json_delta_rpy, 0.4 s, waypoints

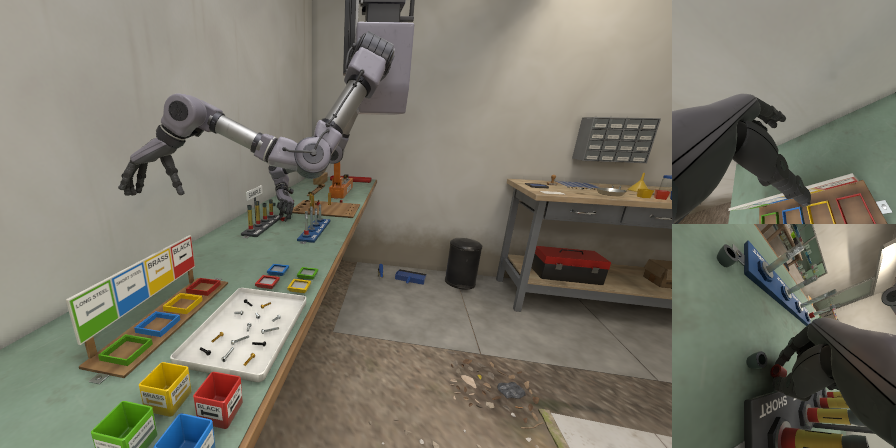R 401 -257 7, 24 34 -91, -68 72 9, 4, tips 14 33 124, 22 60 126, 5 44 72, -11 40 64, -27 37 58. L 593 425 282, 0 0 -100, -100 0 0, 96, tips 15 12 123, 26 -105 124, 5 -106 125, -16 -106 122, -40 -102 103. Base. Camera 110 1223 464, 2 -95 -31, -100 -3 2

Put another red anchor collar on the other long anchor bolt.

{"right": {"position": {"x": 0.2, "y": -0.7, "z": 9.4}, "rotation": {"roll": -0.2, "pitch": 0.2, "yaw": -0.3}, "grip": 0.00, "thumb": {"thumb_x": 3.8, "thumb_y": 19.3, "thumb_z": -7.2}, "index": {"index_x": -1.0, "index_y": -19.1, "index_z": -8.1}, "middle": {"middle_x": 0.0, "middle_y": 0.0, "middle_z": -3.8}, "ring": {"ring_x": 0.0, "ring_y": 0.0, "ring_z": -4.4}, "little": {"little_x": 0.0, "little_y": 0.0, "little_z": -3.6}}, "left": {"position": {"x": 0.0, "y": 0.0, "z": 0.1}}}
